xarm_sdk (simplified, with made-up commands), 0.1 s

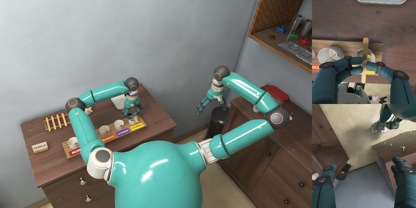R 283 -336 210, 0 0 -100, 0 100 0, 126, tips 0 -75 146, 12 74 147, -12 74 147. L 441 58 64, 0 1 -100, 34 -94 -1, 4, tips 0 12 130, 12 -10 130, -12 -9 131. Base. Camera -545 149 1099, 71 -16 -69, -19 -98 4
right.set_servo_cartesian([283.0, -336.2, 209.5, -180.0, 0.0, -179.9])
right.set_gripper_position(850)
right.move_thumb(0.0, -74.9, 145.6)
right.move_index(11.5, 73.6, 146.7)
right.move_middle(-11.5, 73.6, 146.7)
left.set_servo_cartesian([440.9, 58.0, 64.4, -179.4, -0.1, 19.9])
left.set_gripper_position(28)
left.move_thumb(0.0, 11.8, 130.0)
left.move_index(11.5, -9.6, 130.0)
left.move_middle(-11.5, -9.4, 130.5)
base.move(0.0, 0.0, 0.0)

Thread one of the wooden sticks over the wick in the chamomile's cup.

left.set_servo_cartesian([440.5, 57.1, 55.4, -179.4, 0.0, 19.9])
left.set_gripper_position(4)
left.move_thumb(0.0, 10.1, 129.1)
left.move_index(11.5, -7.3, 128.5)
left.move_middle(-11.5, -7.2, 129.5)
base.move(0.0, -0.1, 0.0)
